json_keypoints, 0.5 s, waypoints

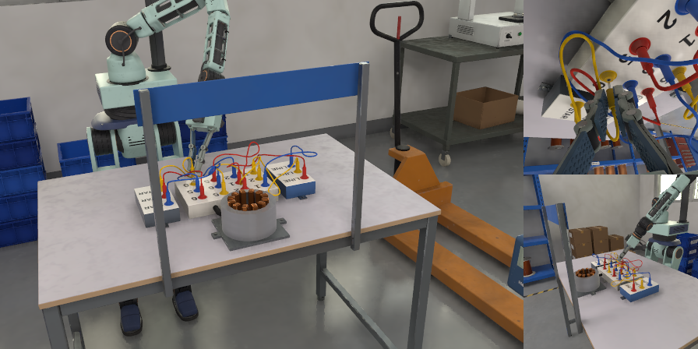R 485 119 899, 47 -38 -80, 62 78 -1, 11. Base. Camera 1983 -203 1546, -86 31 -41, 35 94 -3
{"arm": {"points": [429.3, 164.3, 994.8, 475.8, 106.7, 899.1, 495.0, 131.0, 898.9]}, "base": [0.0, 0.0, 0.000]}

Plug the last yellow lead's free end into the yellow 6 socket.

{"arm": {"points": [428.9, 164.5, 986.6, 478.9, 111.2, 890.9, 491.3, 126.9, 890.7]}}
